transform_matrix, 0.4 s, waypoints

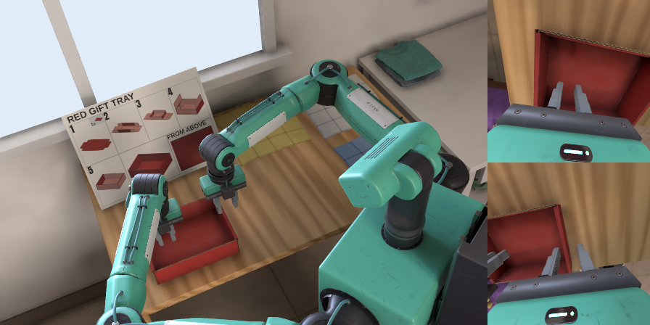R 543 -2 862, 0 1 -100, -49 -87 -1, 35. L 631 157 825, 0 -1 -100, -49 -87 1, 24. Base. Camera -170 663 2040, 47 -50 -72, -79 -61 -9
right matrix: 0.870 -0.493 0.003 0.543 -0.493 -0.870 0.008 -0.002 -0.001 -0.008 -1.000 0.862; gripper: 0.035
left matrix: 0.872 -0.489 0.001 0.631 -0.489 -0.872 -0.008 0.157 0.004 0.007 -1.000 0.825; gripper: 0.024
base: 0.000 0.000 0.000

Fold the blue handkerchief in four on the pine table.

right matrix: 0.968 -0.251 -0.007 0.532 -0.251 -0.968 0.006 -0.034 -0.009 -0.004 -1.000 0.871
left matrix: 0.873 -0.488 -0.002 0.624 -0.488 -0.873 -0.004 0.146 0.000 0.005 -1.000 0.865; gripper: 0.027
base: 0.001 0.000 0.000
